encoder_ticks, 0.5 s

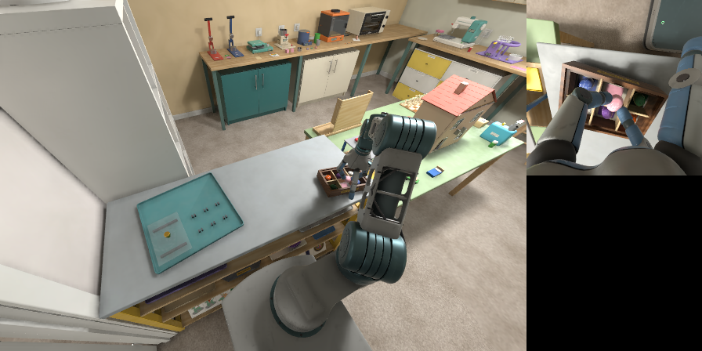R joints 89 -45 39 88 0 52 -95, 379 -479 880, 0 0 -100, 63 77 0, 19, tips 0 -18 158, 125 0 137, 0 20 157, -125 0 137. Torso joints 595. Base. Head -25 49. Camera 11 129 1564, 60 -28 -75, -43 -91 0
3064,1539,2497,3048,2048,2645,965,19,0,-18,158,125,0,137,0,20,157,-125,0,137,595,0,0,2048,1762,2601

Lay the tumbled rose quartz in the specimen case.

3060,1544,2513,3043,2050,2639,957,3,0,-13,155,125,0,137,0,14,154,-125,0,137,595,0,0,2048,1762,2601
